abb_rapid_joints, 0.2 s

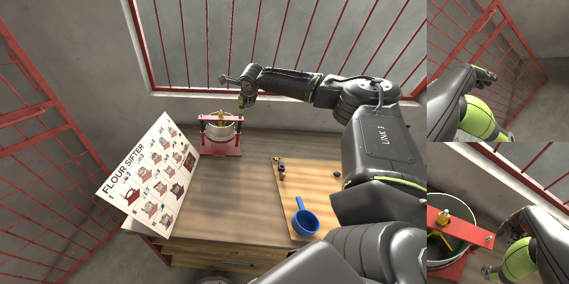R joints 107 54 -111 77 68 -67 68, 613 -423 260, 2 3 -100, 79 -61 0, 34, tips 15 12 125, 15 78 126, 6 44 74, -10 40 66, -21 39 60. L joints 83 77 -38 125 83 -106 51, 375 344 415, 1 0 -100, -98 -17 -1, 96, tips 15 12 123, 21 -106 124, 4 -106 125, -13 -107 122, -28 -104 102. Torso joints 465. Base. Head -25 42. Camera 98 -36 641, 67 -32 -67, -43 -90 0
T_ROB_R: MoveAbsJ [106.9,53.8,-110.8,77.3,68.3,-66.6,67.9], vmax, fine, tool0;
T_ROB_R: g_MoveTo 33.8;
T_ROB_R: Set_thumb [15.3,12.3,124.9];
T_ROB_R: Set_index [14.9,78.3,125.5];
T_ROB_R: Set_middle [6.2,44.0,74.1];
T_ROB_R: Set_ring [-9.7,39.8,65.9];
T_ROB_R: Set_little [-21.0,38.7,59.9];
T_ROB_L: MoveAbsJ [83.2,76.9,-38.3,125.4,82.9,-106.0,51.0], vmax, fine, tool0;
T_ROB_L: g_MoveTo 96.0;
T_ROB_L: Set_thumb [15.0,12.0,123.1];
T_ROB_L: Set_index [21.1,-105.7,124.2];
T_ROB_L: Set_middle [4.0,-106.2,125.3];
T_ROB_L: Set_ring [-12.5,-106.9,121.5];
T_ROB_L: Set_little [-28.1,-104.4,102.2];
Set_torso [465.1];
Set_base [0.0,0.0,0.0];
Set_head [-25.4,42.0];

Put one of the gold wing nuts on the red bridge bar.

T_ROB_R: MoveAbsJ [107.8,59.4,-112.7,83.2,65.2,-69.3,72.9], vmax, fine, tool0;
T_ROB_R: g_MoveTo 21.0;
T_ROB_R: Set_thumb [15.3,21.3,124.9];
T_ROB_R: Set_index [14.9,67.3,125.5];
T_ROB_R: Set_middle [6.2,44.0,74.0];
T_ROB_R: Set_ring [-9.8,40.1,65.2];
T_ROB_R: Set_little [-20.8,38.6,60.0];
T_ROB_L: MoveAbsJ [82.9,77.1,-38.4,125.5,82.7,-105.7,51.0], vmax, fine, tool0;
Set_torso [466.3];
Set_base [0.0,0.1,0.0];
